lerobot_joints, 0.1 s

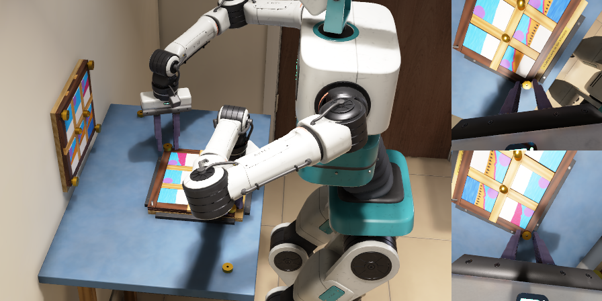R joints 78 28 -90 90 -101 85 -46, 481 -112 42, 0 0 -100, 95 32 0, 34. L joints 78 38 -100 133 -108 84 45, 283 118 43, 0 0 -100, -79 -61 0, 33. Torso joints 308. Base. Camera 174 1424 1207, 8 -79 -60, -99 -11 1
{"right_j1.pos": 77.7, "right_j2.pos": 27.9, "right_j3.pos": -89.6, "right_j4.pos": 90.0, "right_j5.pos": -100.9, "right_j6.pos": 84.7, "right_j7.pos": -45.9, "right_grip.pos": 26, "left_j1.pos": 78.4, "left_j2.pos": 37.8, "left_j3.pos": -99.6, "left_j4.pos": 133.3, "left_j5.pos": -108.1, "left_j6.pos": 84.4, "left_j7.pos": 44.7, "left_grip.pos": 26, "t1.pos": 307.8, "forward.pos": 0.0, "left.pos": 0.0, "turn_left.pos": 0.0}

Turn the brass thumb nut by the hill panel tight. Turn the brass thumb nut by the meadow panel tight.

{"right_j1.pos": 78.7, "right_j2.pos": 27.9, "right_j3.pos": -91.0, "right_j4.pos": 90.1, "right_j5.pos": -100.1, "right_j6.pos": 83.8, "right_j7.pos": -73.7, "right_grip.pos": 26, "left_j1.pos": 75.2, "left_j2.pos": 38.3, "left_j3.pos": -96.3, "left_j4.pos": 133.3, "left_j5.pos": -109.0, "left_j6.pos": 86.8, "left_j7.pos": 71.3, "left_grip.pos": 26, "t1.pos": 307.8, "forward.pos": 0.0, "left.pos": 0.0, "turn_left.pos": 0.0}
